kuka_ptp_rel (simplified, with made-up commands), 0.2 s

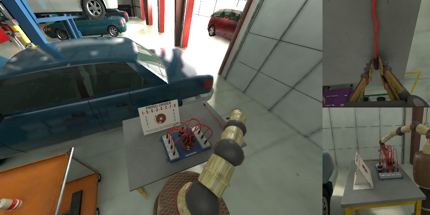R joints 59 68 29 25 -15 69 132, 362 -687 18, -29 2 -96, -9 -100 1, 17. Torso joints 384. Base. Camera 54 155 1010, 66 -22 -72, -32 -95 0

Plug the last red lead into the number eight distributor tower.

PTP_REL {A1 0.01, A2 -0.84, A3 0.46, A4 0.20, A5 0.02, A6 0.18, A7 -0.06}
GRIP(0.0)
SET_torso({t1 1.3})
